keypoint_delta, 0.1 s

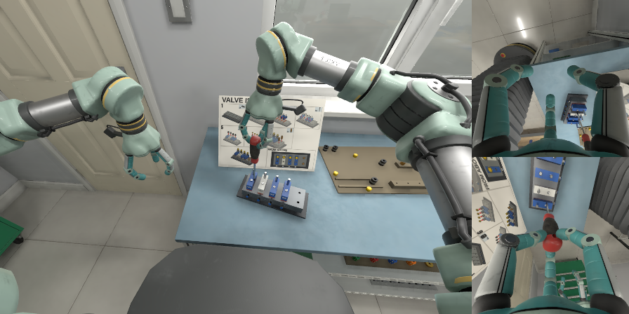R 63 355 410, -10 99 -7, -63 -12 -77, 19, tips 0 -15 144, 16 10 146, -16 10 145. L -238 413 353, 0 100 0, -24 0 97, 63, tips 0 39 147, 34 -20 147, -34 -20 146. Base. Head 5 46. Camera 1392, 0 72 69, 100 0 0

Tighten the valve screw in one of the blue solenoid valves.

R491499506491498484538502498t501506497i479490487m514497494 L500500500i500500500m500500500 B500500500
